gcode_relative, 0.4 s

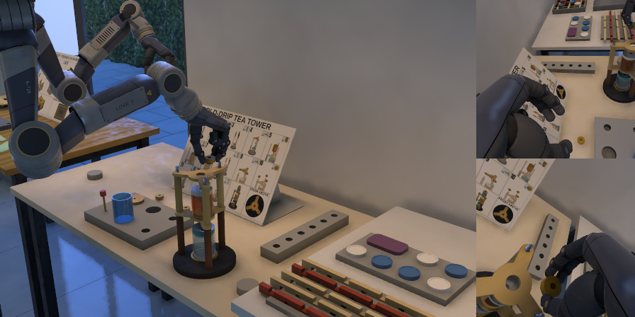R 486 -286 302, 0 0 -100, 95 32 0, 20, tips 15 29 124, 24 64 125, 6 63 125, -10 42 56, -22 42 51. L 463 158 396, -24 -35 -91, -82 58 0, 32, tips 15 -24 124, 24 -70 125, 6 -70 125, -10 -40 66, -21 -39 60. Base. Camera 130 -1524 772, 31 89 -35, 94 -33 -2

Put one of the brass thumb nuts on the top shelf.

T1 G91 G1 X-10.2 Y-27.5 Z-13.4 A0.2 B-0.2 C0.0 S5.0
T2 G91 G1 X0.0 Y0.0 Z0.0 A0.0 B0.0 C0.0 S31.9
